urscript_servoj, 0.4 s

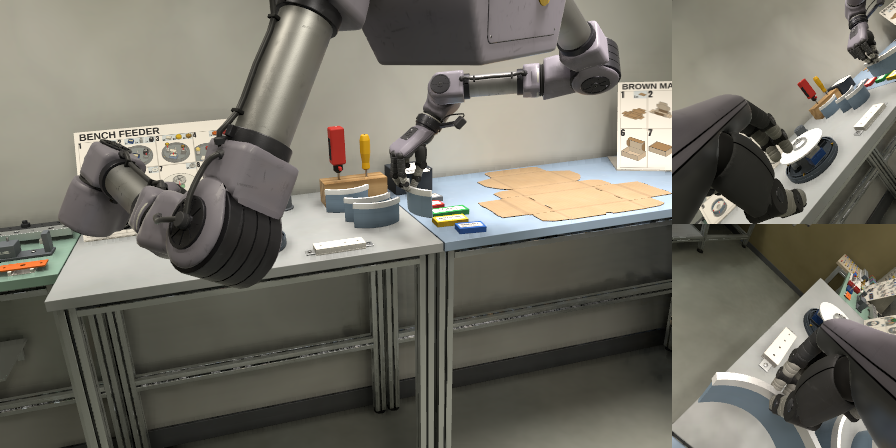R joints -25 53 122 72 -59 -46, 325 -338 132, 1 0 -100, 45 89 0, 1, tips 15 38 124, 21 55 125, 5 54 125, -11 40 59, -27 38 54. L joints -7 34 109 96 -60 -67, 430 220 176, 25 -50 -83, -36 74 -56, 40, tips 15 -20 124, 23 -75 125, 5 -74 125, -11 -40 66, -27 -37 59. Torso joints 623. Base. Camera -403 731 503, 63 -70 -34, -75 -66 -6
servoj([-0.4316, 0.9165, 2.1367, 1.2495, -1.0214, -0.8026]) # right
rq_move(252) # right
set_thumb([0.015, 0.038, 0.124]) # right
set_index([0.021, 0.055, 0.125]) # right
set_middle([0.005, 0.054, 0.125]) # right
set_ring([-0.011, 0.040, 0.059]) # right
set_little([-0.027, 0.038, 0.054]) # right
servoj([-0.1147, 0.5944, 1.9040, 1.6744, -1.0408, -1.1613]) # left
rq_move(149) # left
set_thumb([0.015, -0.020, 0.124]) # left
set_index([0.023, -0.075, 0.125]) # left
set_middle([0.005, -0.074, 0.125]) # left
set_ring([-0.011, -0.040, 0.066]) # left
set_little([-0.027, -0.037, 0.059]) # left
set_torso([0.623])
set_base([0.000, 0.000, 0.0000])

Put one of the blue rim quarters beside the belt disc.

servoj([-0.4361, 0.9311, 2.1451, 1.2575, -1.0127, -0.7933]) # right
rq_move(255) # right
set_thumb([0.017, 0.052, 0.119]) # right
set_index([0.020, 0.047, 0.122]) # right
set_middle([0.005, 0.047, 0.122]) # right
set_ring([-0.011, 0.041, 0.057]) # right
set_little([-0.027, 0.039, 0.051]) # right
servoj([-0.1152, 0.5939, 1.9059, 1.6708, -1.0407, -1.1590]) # left
rq_move(150) # left
set_thumb([0.015, -0.019, 0.124]) # left
set_ring([-0.012, -0.040, 0.065]) # left
set_little([-0.027, -0.038, 0.059]) # left
set_base([0.000, 0.000, -0.0001])
